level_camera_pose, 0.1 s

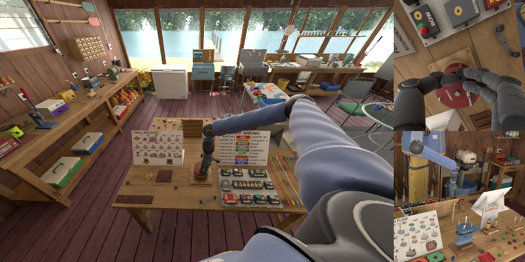R 71 832 564, 0 100 0, -47 0 -88, 13, tips 0 -18 158, 15 17 160, -15 18 160. Base. Camera 936, 0 63 77, 100 0 0
R518708391500600500453500412013t500500500i500500500m500500500 B500500500

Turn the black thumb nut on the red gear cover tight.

R518708391500600500480500402019t500498500i500504500m500503500
